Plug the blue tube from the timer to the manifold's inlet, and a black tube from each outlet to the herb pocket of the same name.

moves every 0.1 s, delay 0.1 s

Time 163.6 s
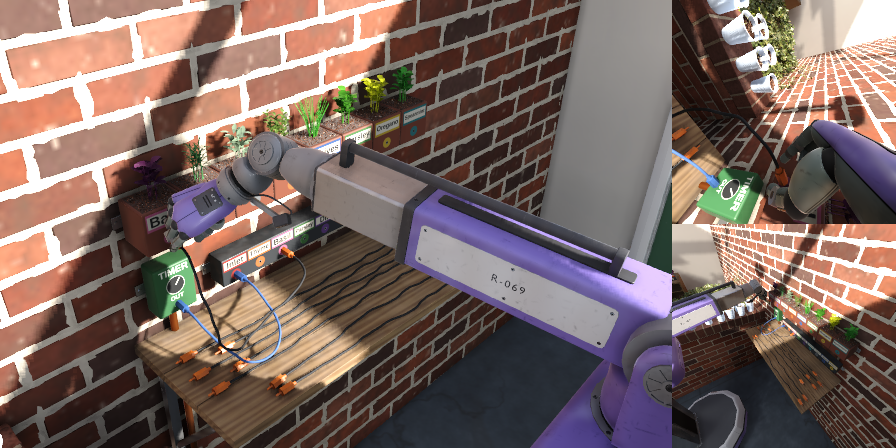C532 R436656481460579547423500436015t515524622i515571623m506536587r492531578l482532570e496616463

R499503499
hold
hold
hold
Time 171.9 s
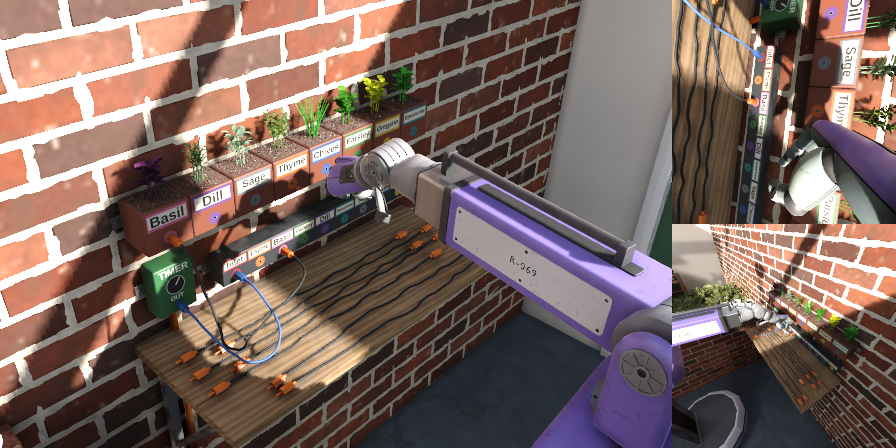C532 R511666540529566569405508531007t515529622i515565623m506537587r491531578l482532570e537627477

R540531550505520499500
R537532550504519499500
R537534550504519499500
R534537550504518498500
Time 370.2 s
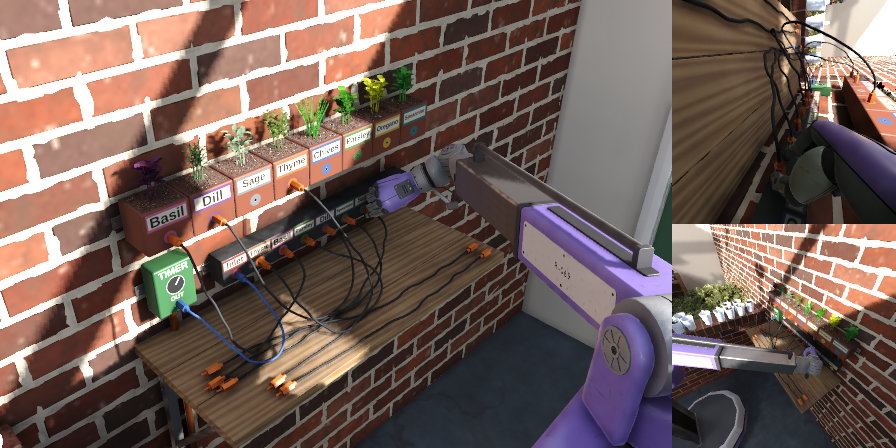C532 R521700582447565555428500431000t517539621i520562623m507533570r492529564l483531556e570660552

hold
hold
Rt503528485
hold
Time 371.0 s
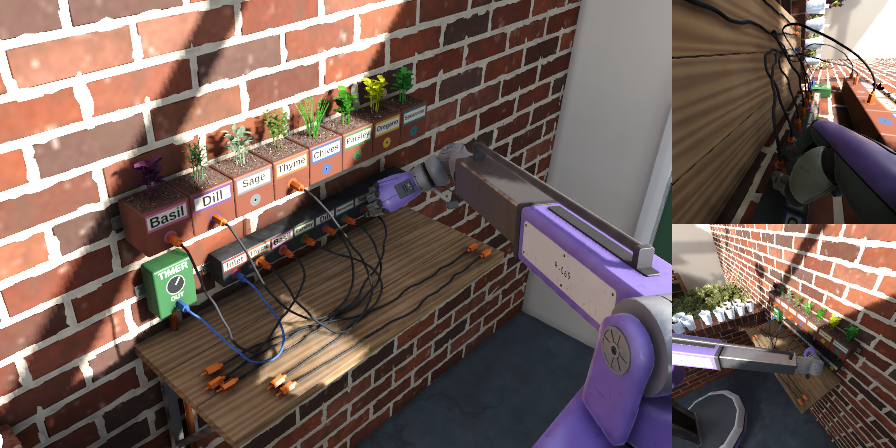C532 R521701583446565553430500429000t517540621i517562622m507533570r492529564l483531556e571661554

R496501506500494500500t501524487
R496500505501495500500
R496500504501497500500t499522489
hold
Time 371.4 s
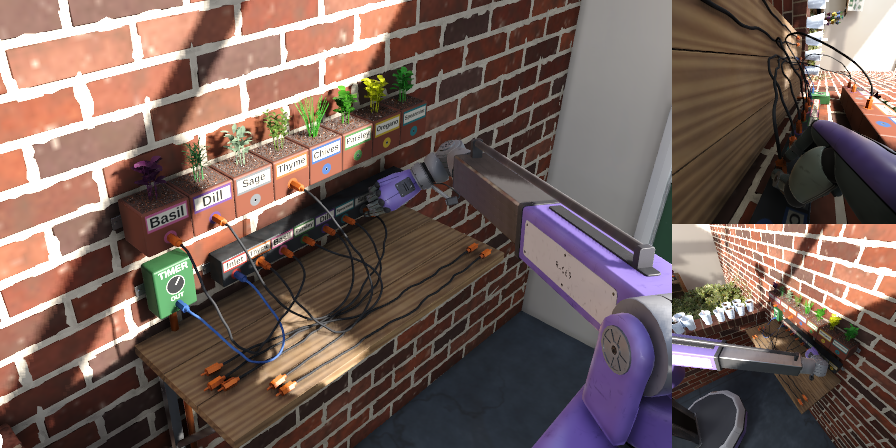C532 R521701584441565548436500423000t518542620i516562622m507533570r492529564l483531556e570661559

hold
R496500503500500500500
hold
hold
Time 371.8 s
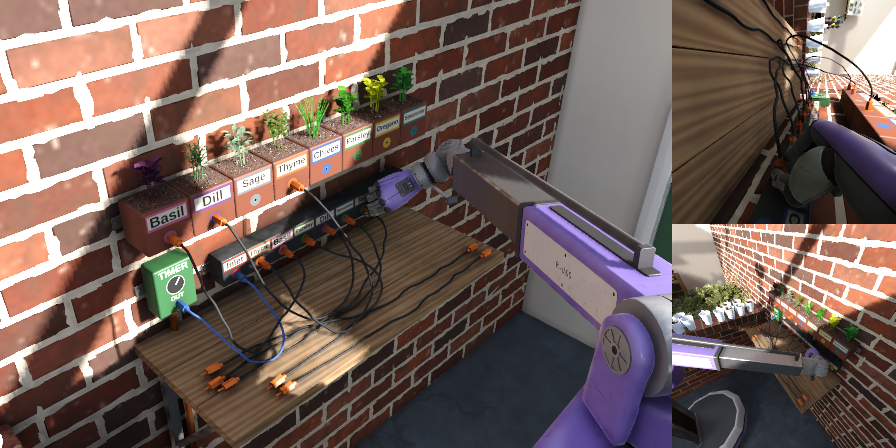C532 R521701584441565548437500422000t518542620i516562622m507533570r492529564l483531556e570661559

hold
Rt497521489i505471488
hold
hold
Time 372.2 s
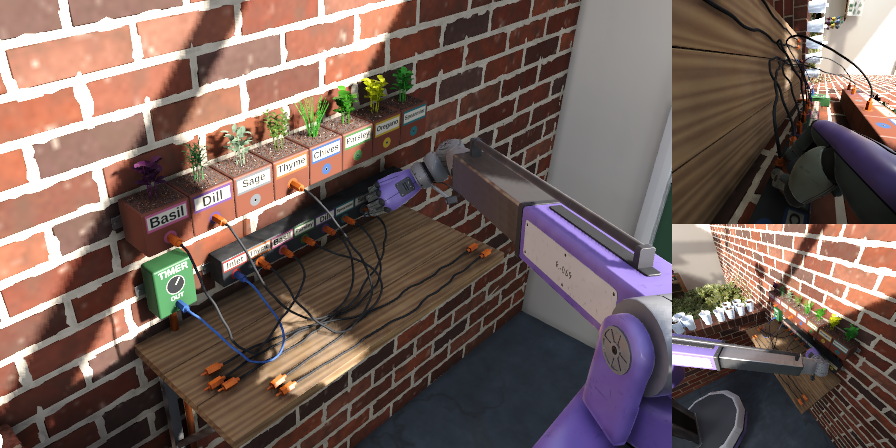C532 R521701584441565547438500422000t518542620i516562622m507533570r492529564l483531556e570661560

R498499501
R500498498t497517492i503476492r500500499
Rt499507498i501491498
Rt501500500i500501500r499500500l500500499
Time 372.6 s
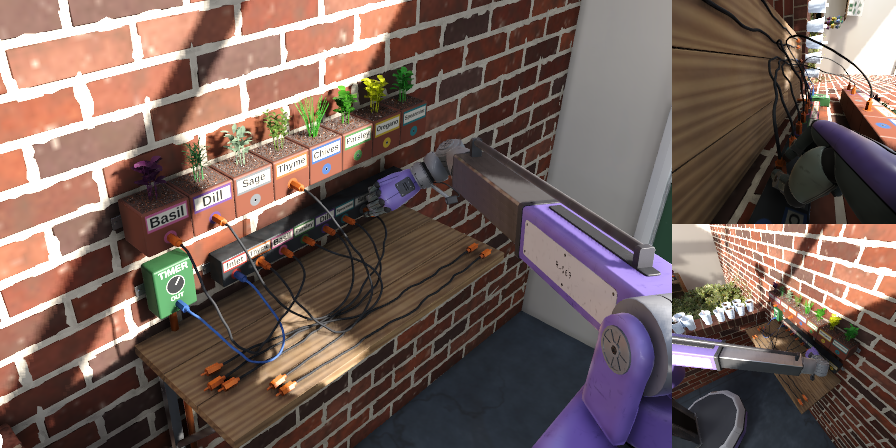C532 R521701584441565548438500422000t518541620i517562622m507533570r492529564l483531556e570661559

R499499499r499500500l500500499
Rt500500499r500500499l500500501
Ri500499500r501500500l500500501
Rt499499499i500501500
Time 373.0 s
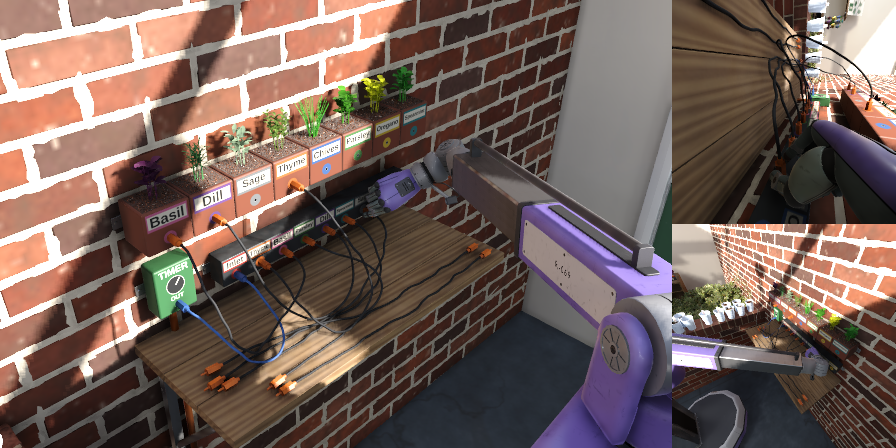C532 R521701584441565548437500422000t519539621i516565623m507533570r492529564l482531555e570661559

Rt499493500i500505500m500500503r500500503l500500504
Rt497487501i499508500m500499507r499501506l500500504
Ri499507500m500502508l500500506
Rt498493501i499503500m500501506r499502510l500501509
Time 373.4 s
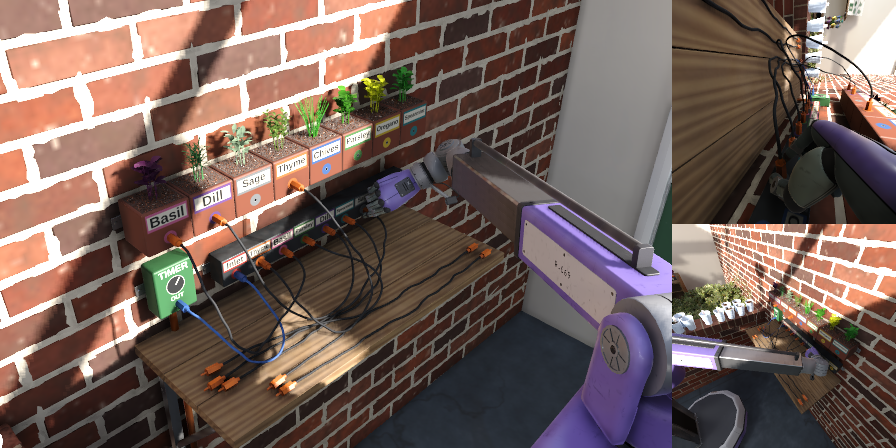C532 R521701584441565548437500422003t518533620i516569623m507532573r492529566l482531559e570661559

Ri500499500m499504510l500500505
Ri499498500r500501507
Ri499497500m499502507r500501503l500501505
Rm500501503
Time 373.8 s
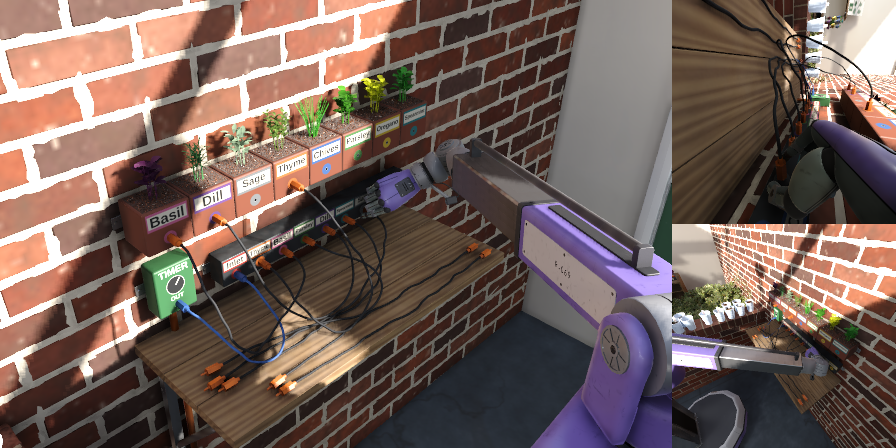C532 R521701584441565548437500422012t516526621i516572623m507534582r491531575l482531565e570661559

Ri500498500l500501505
hold
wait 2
R502498497502501503500
R503498495504503505500
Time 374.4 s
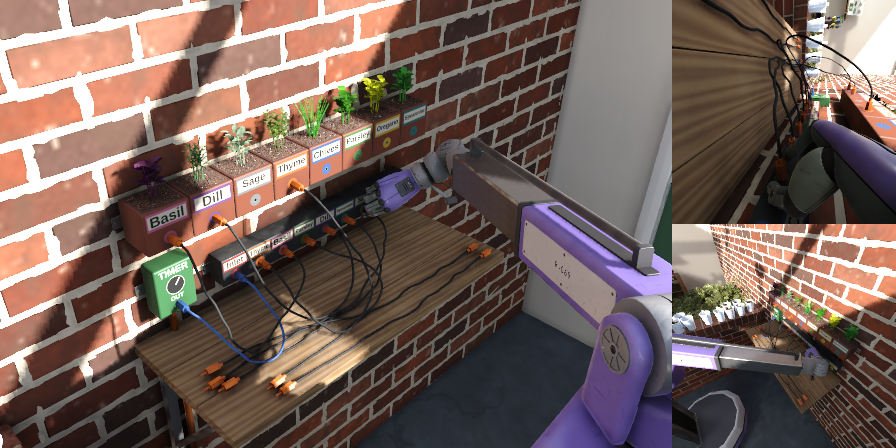C532 R521701584441565548437500422012t516526622i515569623m506536586r492531578l482532570e570661559

R504498493506504506500
R504498493506504507500
R505499493506504507500
R505499494506504507500
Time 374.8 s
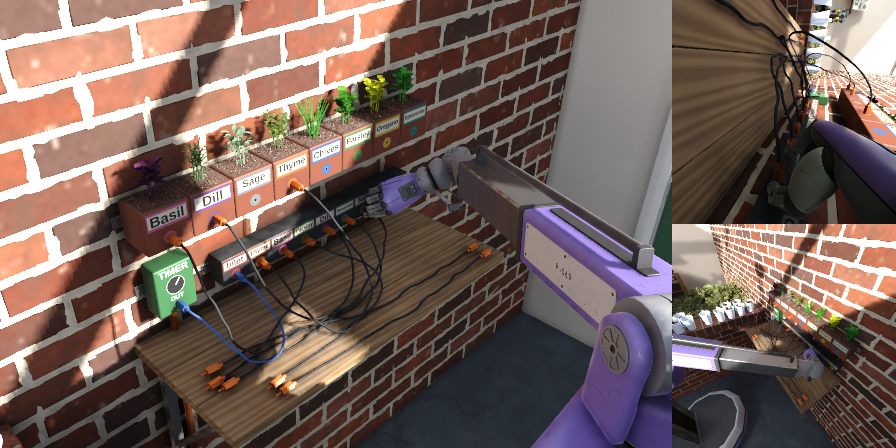C532 R521700583439558553435500424012t516526622i515569623m506536586r492531578l482532570e573663553

R503498495504503504500
hold
hold
hold
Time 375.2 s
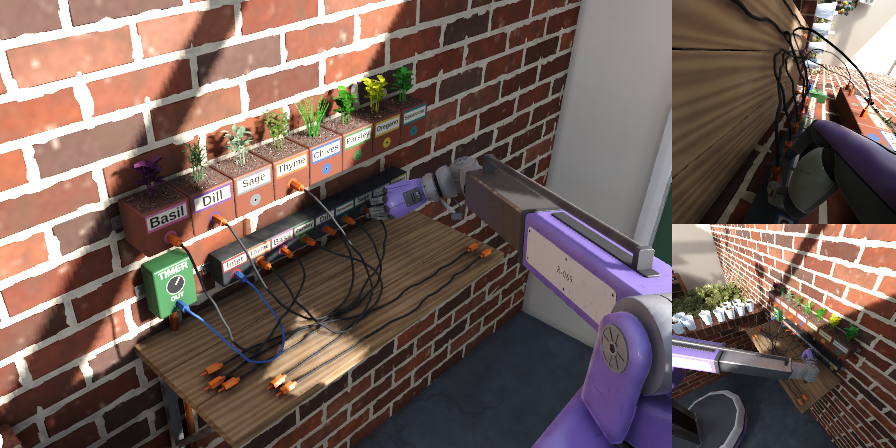C532 R523700581437550560431500428012t516526622i515569623m506536586r492531578l482532570e576666548

hold
R499500500
R498501502
R497502503
R497502502
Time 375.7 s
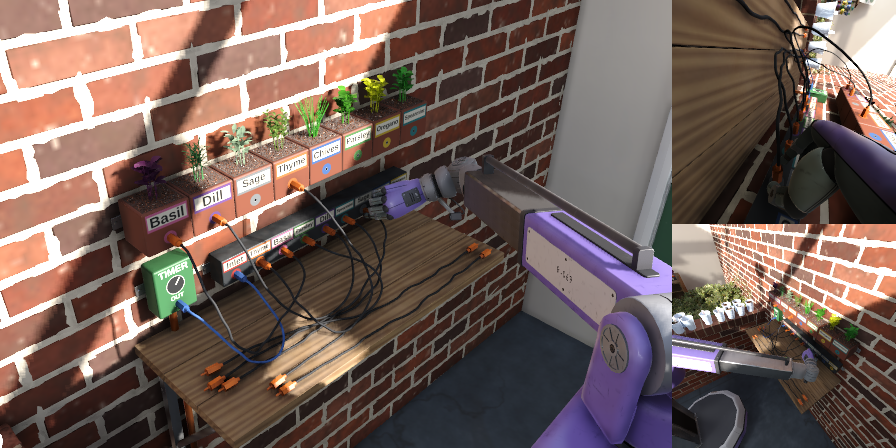C532 R522700582437550560431500428012t516526622i515569623m506536586r492531578l482532570e575666549

R498501501500501501500
hold
hold
Ri500496500
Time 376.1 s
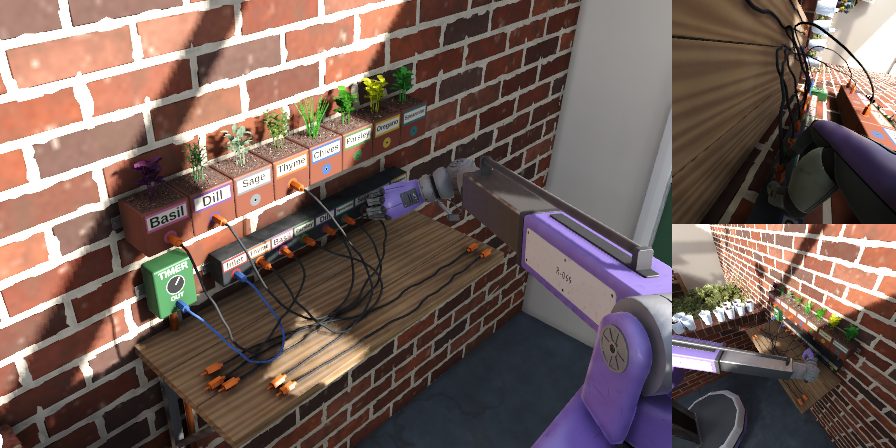C532 R521701582437550560431499428012t516526621i515569623m506536586r492531578l482532570e575667549

Rt499504500i501493499
hold
hold
Rt500503501i499505501
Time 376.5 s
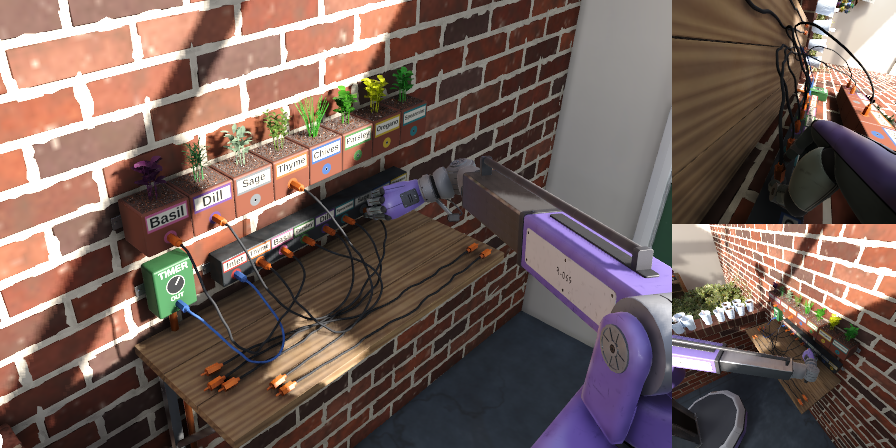C532 R521701582437550560431499428006t515529621i516563622m506536586r492531578l482532570e575667549

Rt500503501
Rt500504500
Rt500505500i500502500
Rt500505500
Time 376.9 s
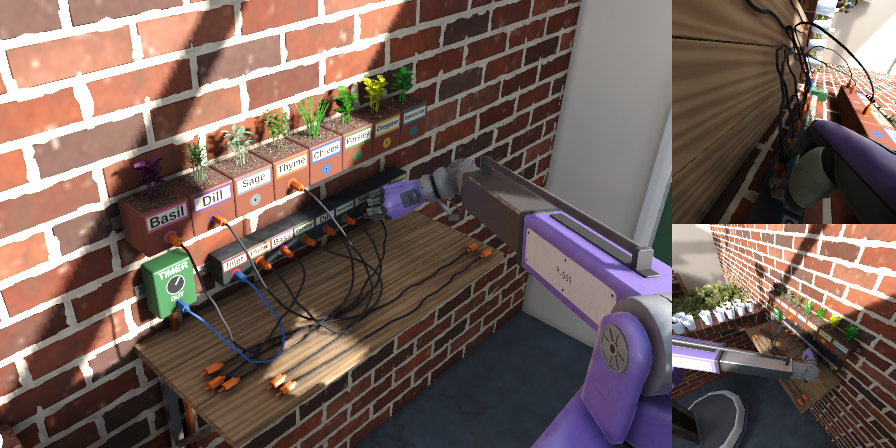C532 R522701582438550560430499428005t515533622i515568623m506536586r492531578l482532570e575667549

Rt500504500
Rt500504500
Rt500504500
Rt500502500
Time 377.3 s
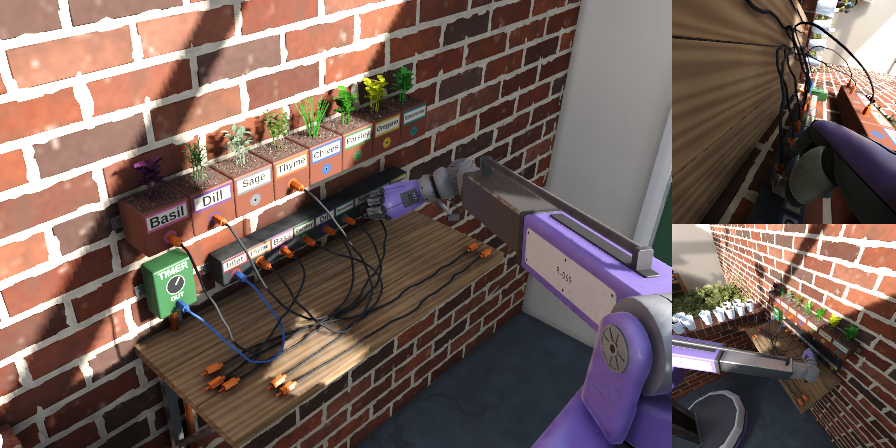C532 R522701582438550560430499428000t515537622i515568623m506536586r492531578l482532570e575667549

Rt501510496i502487498m500500499r500499498l500500499
Rt503525487i504471492m500498496r500499496l501500497
Rt506537475i508458481l502499496
Rt507540471i509458478m500498496r500499496l502499496
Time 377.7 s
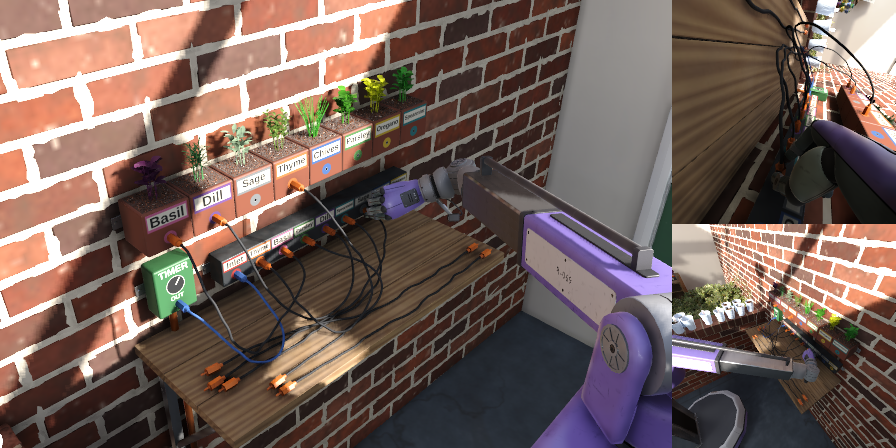C532 R522701582438550560430499428000t515539622i516562622m506536585r492531576l482532568e575667549

Rt507542470i509457476m500498496r500499496l502499496
Rt507542471m500498496r500499496l501499496
R500499500500499500500t507541471m500498496r500499496l501499496
R498499502500498500500m500499496r500499496l501499496
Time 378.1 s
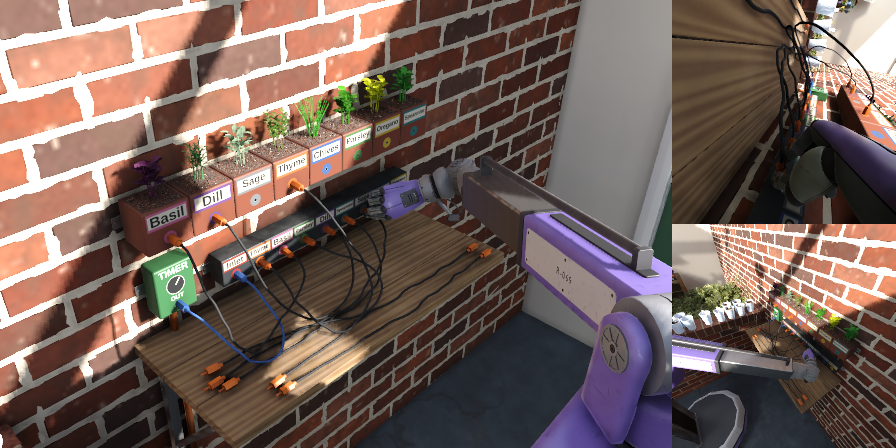C532 R522701582438550560430499428000t515540621i516562622m506535582r492530572l483530563e575667549

R498499504500496500500m501499496r500499496l501500497
R497499505500493500500m501499496r500499496
R496499507500492500500i509456476m501499496r500499496l500501499
R495500508501492500500
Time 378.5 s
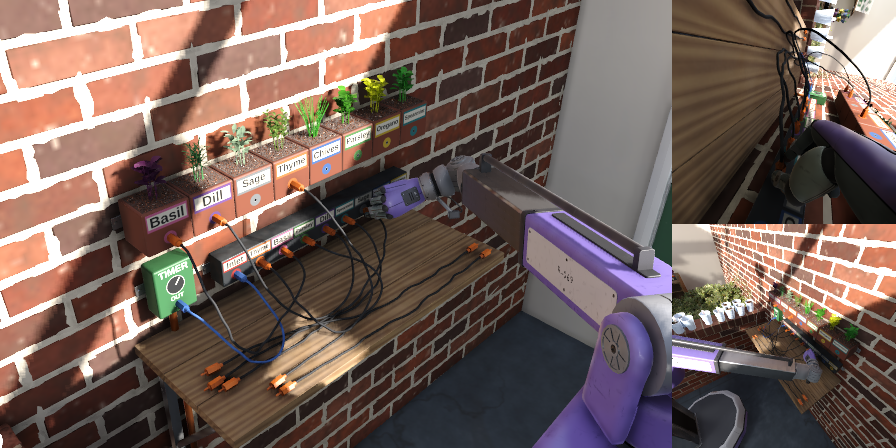C532 R522701583434550556435499424000t516541621i516563622m507534578r492528568l484530559e575667553

R494500508501493500500t505539473m500499496r500500496l500501499
R493500509500494500500i509455475m500499496l500501499
R492500509
R491501509t504538473m500499496r500501497
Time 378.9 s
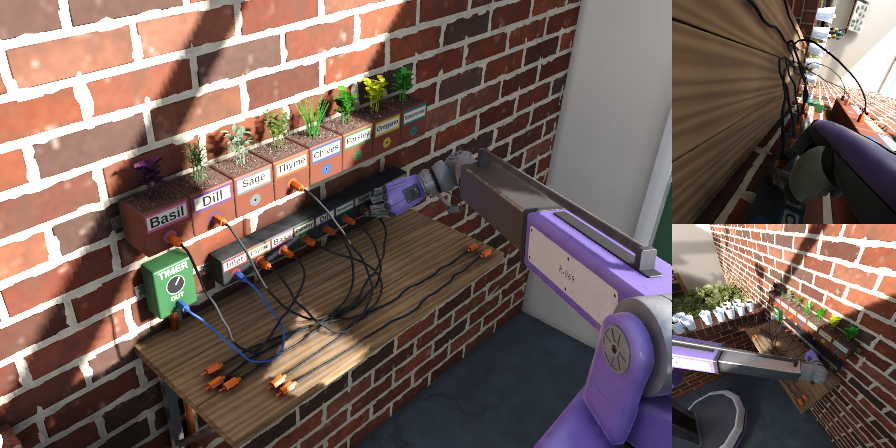C532 R521701584429550550442500418000t519543620i516565623m507533574r492528565l483531557e575667559

R490501508
R490501508
hold
Rt501534475m500500499
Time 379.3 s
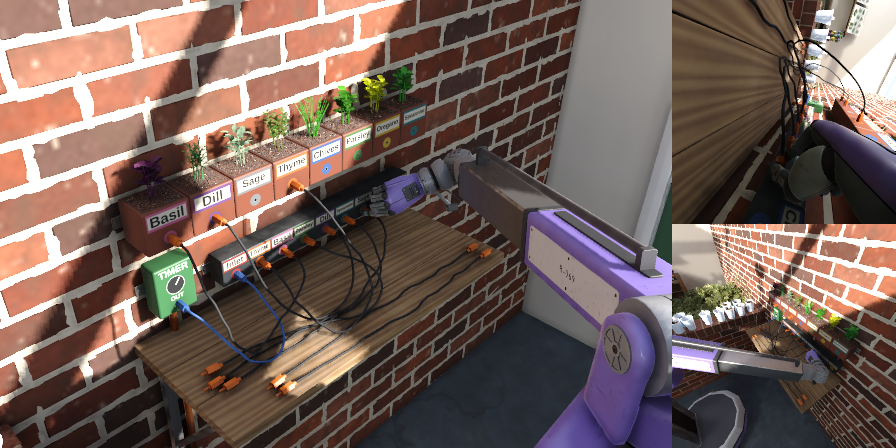C532 R521700585429550549443499418000t522547619i515567623m507532571r492529564l483531557e574667561

hold
hold
R494501501t499529481i508456480m500500499
R497501496t498525485i507460484
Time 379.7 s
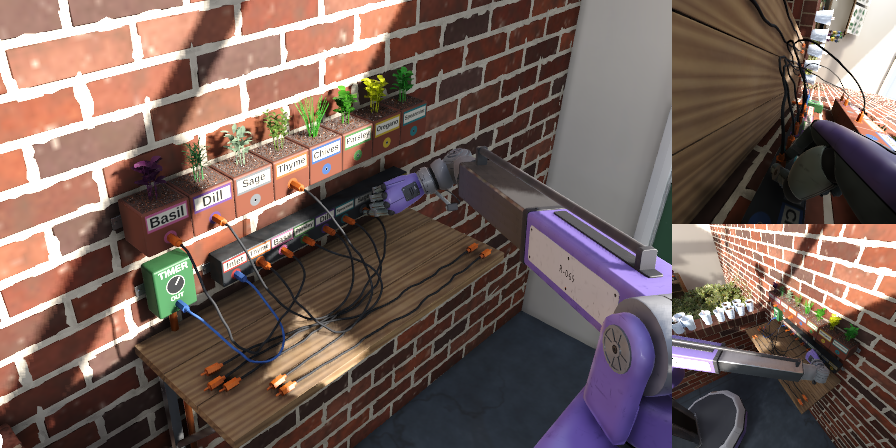C532 R521700585429550549443499418000t522547619i515567623m507532570r492529564l483531557e574667561

R497501496t498523487i507464487
Rt498518491i504474492
Rt499508497i501493499r500500499
Rt500502499i500502500r500500501l500500501
Rt500502498i500502500r499500500l499500500
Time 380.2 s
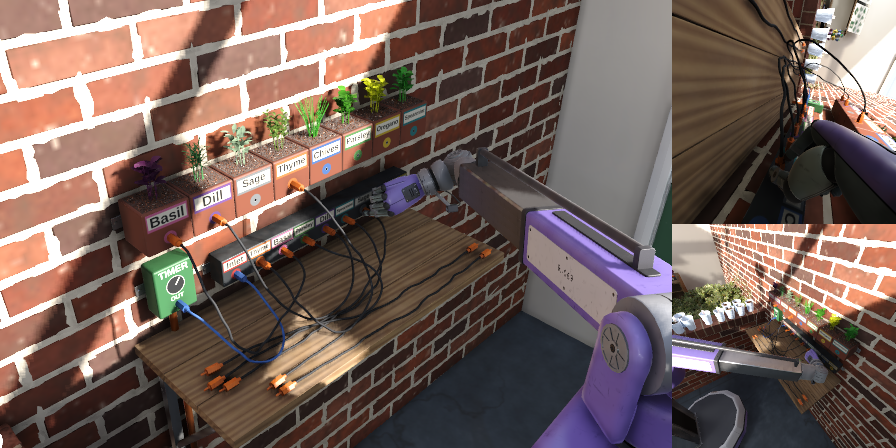C532 R521700584429550550442500418000t522543620i515565623m507532570r492529564l483531557e574667559

Rt500502498i500502500r500500499l500500499
Rt500502499i500502500r500500499l501500500
R499499499t500501499i500503500l501500500
Ri500502500
